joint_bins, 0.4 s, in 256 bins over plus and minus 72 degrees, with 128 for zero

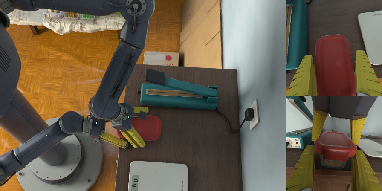R joints -7 6 -46 105 -69 -48 -89, 485 14 824, 99 10 -3, 10 -100 0, 103. L joints 92 7 -131 114 -163 86 108, 540 18 853, 55 5 -83, 9 -100 1, 110. Camera 635 -386 2081, -9 40 -91, 98 19 -1

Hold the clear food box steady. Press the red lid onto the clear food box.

127 128 128 129 127 128 128 239 129 128 129 129 129 129 127 254
